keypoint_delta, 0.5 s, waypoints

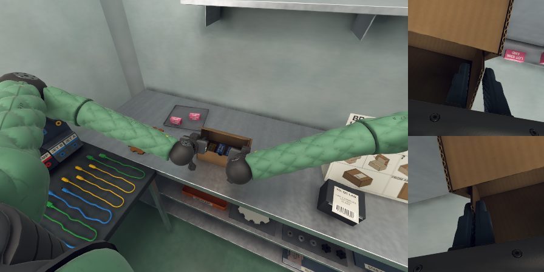R 180 550 488, 33 48 81, -92 -3 39, 2. L -12 549 561, 32 47 82, -94 3 35, 19. Base. Camera 660, 0 69 73, 100 0 0

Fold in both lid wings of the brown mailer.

R500500500496499501504500498 L481470462500503500500503500 B500500500
